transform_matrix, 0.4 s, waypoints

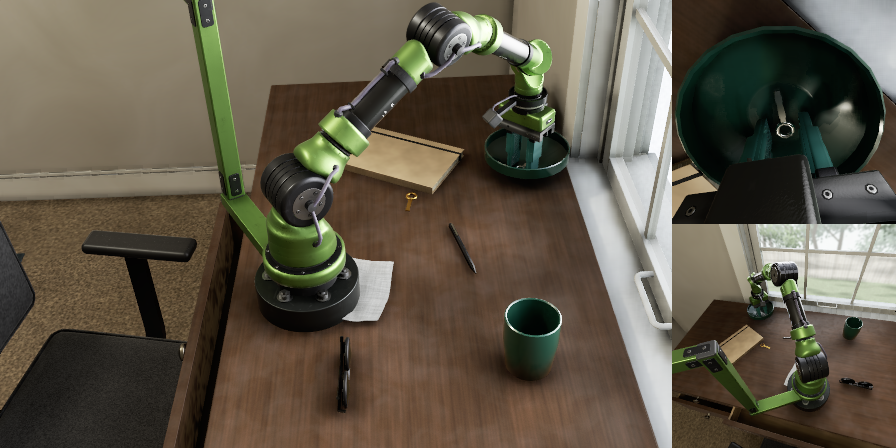R 513 94 22, 0 0 -100, 29 -96 0, 32. Camera -398 -963 950, 34 71 -61, 88 -47 -7
matrix: 0.957 0.292 0.002 0.513 0.292 -0.957 -0.002 0.094 0.002 0.002 -1.000 0.022; gripper: 0.032

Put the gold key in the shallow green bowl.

matrix: 0.957 0.290 -0.005 0.482 0.290 -0.957 0.000 0.100 -0.005 -0.002 -1.000 0.082; gripper: 0.040
